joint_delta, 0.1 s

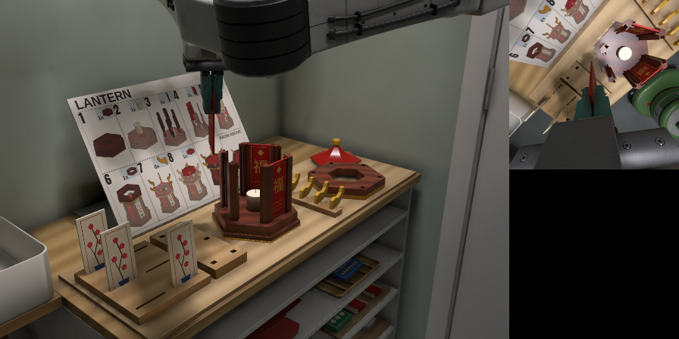R joints -72 79 84 103 -80 -91 5, 773 136 272, 11 -6 -99, -58 -82 -2, 6. Torso joints 523. Base. Camera 92 784 527, 62 -69 -38, -75 -66 -1

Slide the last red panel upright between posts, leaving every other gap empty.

R506492509535507507414494 B500500500
